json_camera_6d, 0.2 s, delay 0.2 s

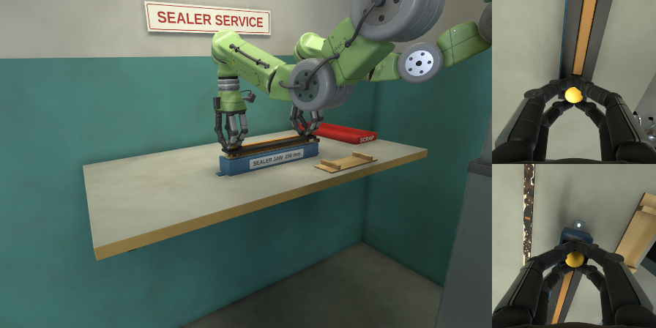R 201 -112 951, 4 95 32, 73 19 -66, 0, tips 19 -6 147, 18 8 146, -18 10 147, -18 -9 146. L -40 -59 818, 4 95 31, 61 22 -76, 0, tips 20 5 146, 18 -8 146, -18 -7 146, -18 9 146. Base. Camera 288, -4 -95 -32
{"right": {"position": [0.201, -0.112, 0.951], "rotation": [0.688, -0.253, 0.680, 0.725, 0.192, -0.661], "gripper": 0.000, "thumb": [0.019, -0.006, 0.147], "index": [0.018, 0.008, 0.146], "middle": [-0.018, 0.010, 0.147], "ring": [-0.018, -0.009, 0.146]}, "left": {"position": [-0.040, -0.059, 0.818], "rotation": [0.789, -0.220, 0.574, 0.614, 0.223, -0.757], "gripper": 0.000, "thumb": [0.020, 0.005, 0.146], "index": [0.018, -0.008, 0.146], "middle": [-0.018, -0.007, 0.146], "ring": [-0.018, 0.009, 0.146]}, "base": [0.000, 0.000, 0.000]}

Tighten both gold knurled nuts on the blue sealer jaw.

{"right": {"position": [0.201, -0.113, 0.950], "rotation": [0.990, 0.006, -0.138, -0.133, 0.319, -0.938], "gripper": 0.000, "thumb": [0.018, 0.007, 0.140], "index": [0.018, -0.009, 0.137], "middle": [-0.018, -0.008, 0.137], "ring": [-0.018, 0.008, 0.138]}, "left": {"position": [-0.041, -0.060, 0.818], "rotation": [0.965, 0.049, -0.256, -0.259, 0.313, -0.914], "gripper": 0.000, "thumb": [0.018, -0.006, 0.140], "index": [0.018, 0.009, 0.138], "middle": [-0.018, 0.010, 0.137], "ring": [-0.018, -0.008, 0.138]}, "base": [0.000, 0.000, 0.000]}
